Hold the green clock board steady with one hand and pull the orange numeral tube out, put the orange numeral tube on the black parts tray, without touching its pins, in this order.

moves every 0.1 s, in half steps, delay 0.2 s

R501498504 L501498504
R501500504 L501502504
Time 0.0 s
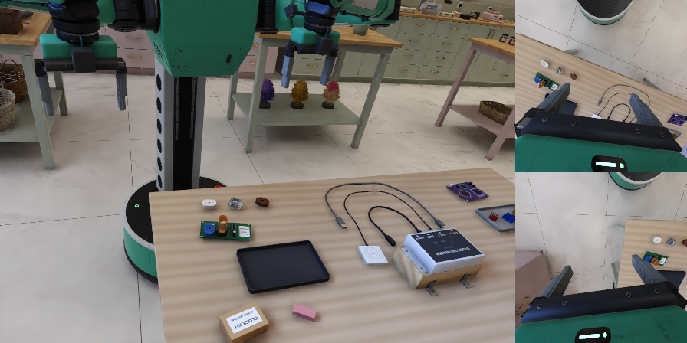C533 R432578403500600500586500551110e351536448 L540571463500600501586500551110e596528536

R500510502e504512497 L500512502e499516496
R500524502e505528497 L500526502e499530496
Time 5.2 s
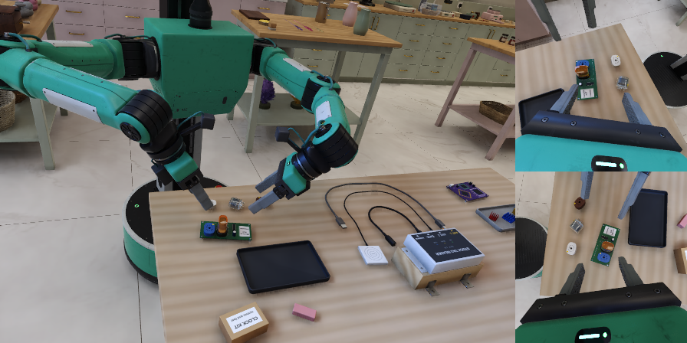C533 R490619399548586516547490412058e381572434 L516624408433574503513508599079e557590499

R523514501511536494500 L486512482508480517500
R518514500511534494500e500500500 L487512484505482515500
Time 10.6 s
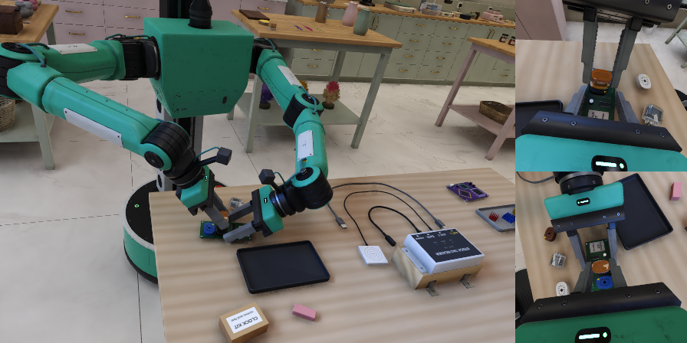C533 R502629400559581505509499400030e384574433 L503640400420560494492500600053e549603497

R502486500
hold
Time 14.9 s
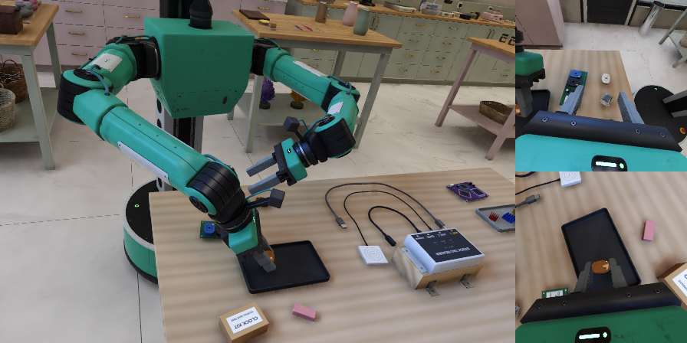C533 R528637378559580505509500400045e419583429 L513618419421562494492500600064e578595512

R496488503
R495478503
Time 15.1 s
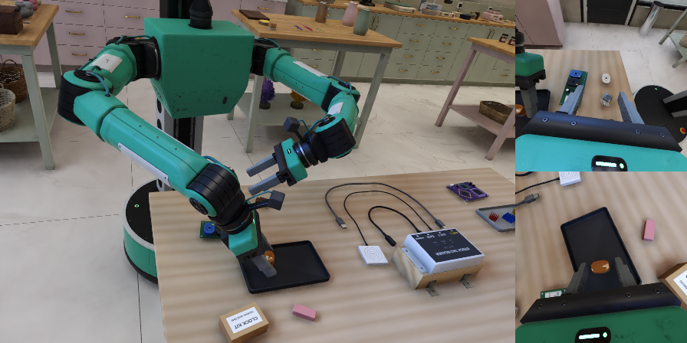C533 R528637378559580505509500400050e419583429 L513618418421562494492500600064e578595512

R488458502
R482436502
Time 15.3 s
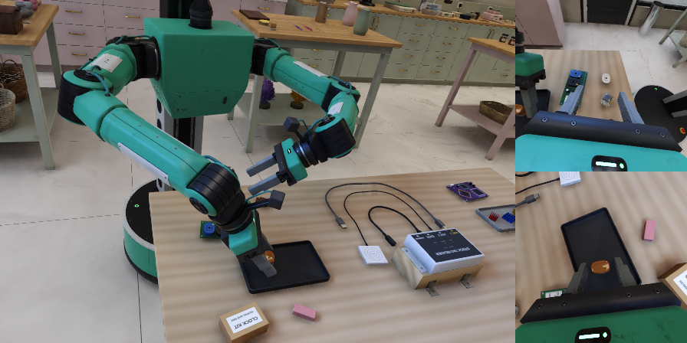C533 R528636378559580505509500400050e419582429 L513618419421562494492500600064e578595512

R473418499
R467410501
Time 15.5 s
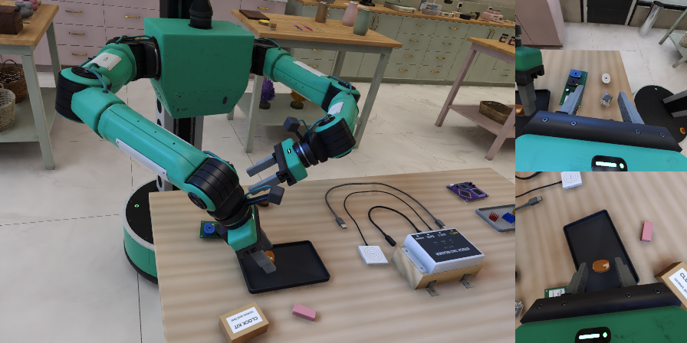C533 R526629378559580505509500400050e417579429 L513618419421562494492500600064e578595512

R469422500
R476442501
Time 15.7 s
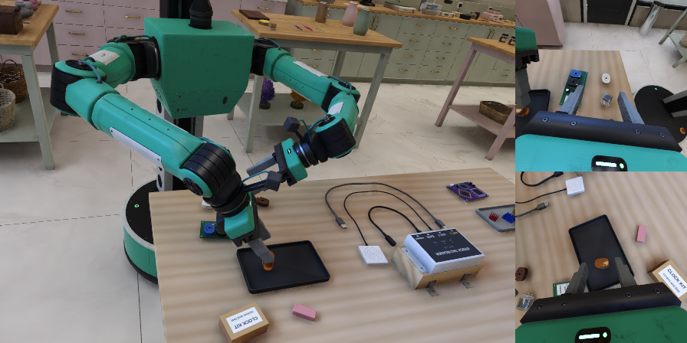C533 R523623377559581505509500400050e414575430 L513618419421562494492500600064e578595512

R486466501
R495484503
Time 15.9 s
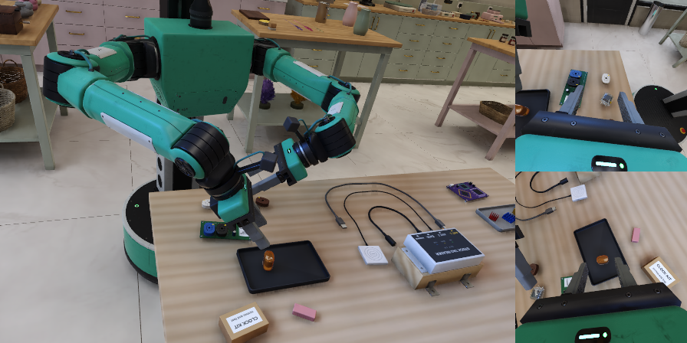C533 R520614377559580505509500400050e412572430 L513618419421562494492500600064e578595512

hold
R501498504
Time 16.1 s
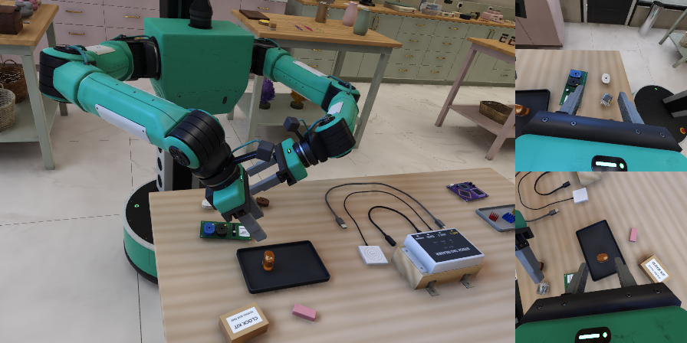C533 R519612377559581505509500400050e411571430 L513618419421562494492500600064e578595512

hold
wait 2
R501496504
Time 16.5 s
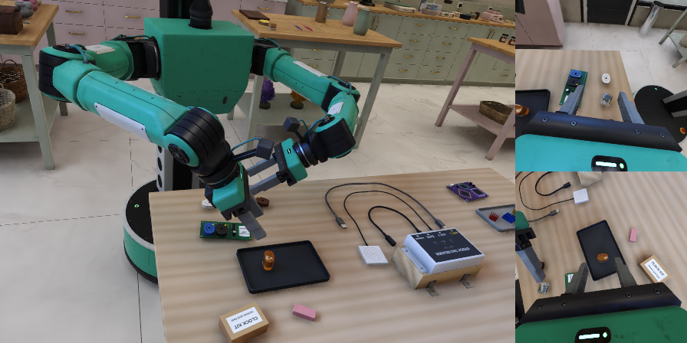C533 R519612377559581505509500400050e411571430 L513618419421562494492500600064e578595512

hold
R499496504
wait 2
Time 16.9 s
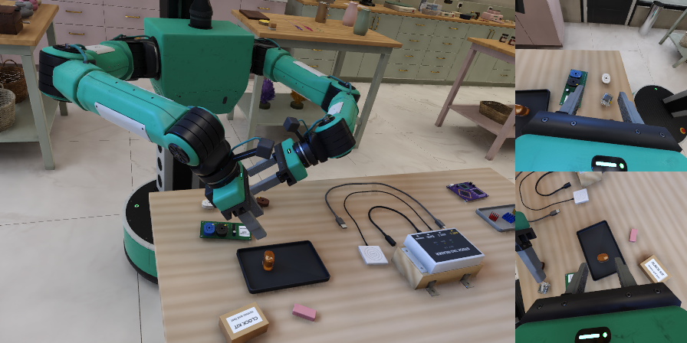C533 R519612377559581505509500400050e411571430 L513618419421562494492500600064e578595512

hold
R501498504
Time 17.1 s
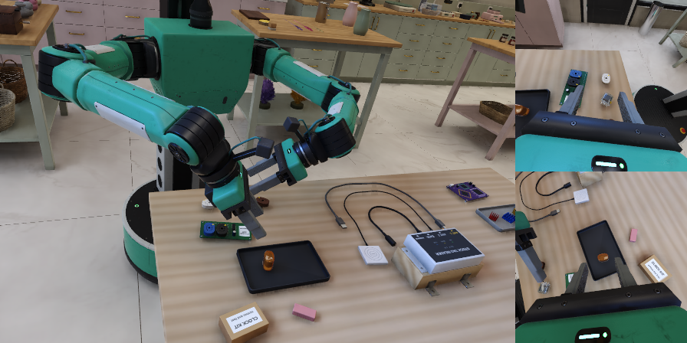C533 R519612377559581505509500400050e411571430 L513618419421562494492500600064e578595512

hold
hold
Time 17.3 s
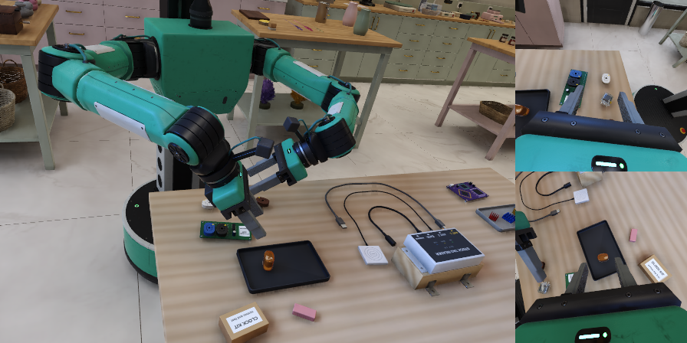C533 R519612377559581505509500400050e411571430 L513618419421562494492500600064e578595512

hold
hold
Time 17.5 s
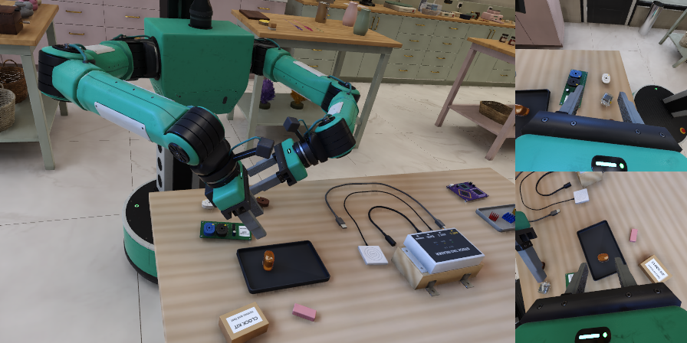C533 R519612377559581505509500400050e411571430 L513618419421562494492500600064e578595512

hold
hold
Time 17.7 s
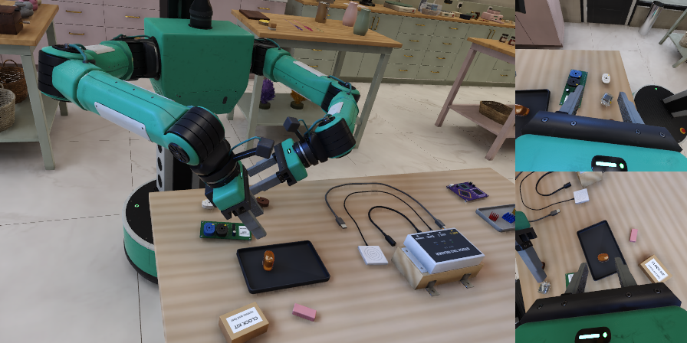C533 R519612377559581505509500400050e411571430 L513618419421562494492500600064e578595512

done
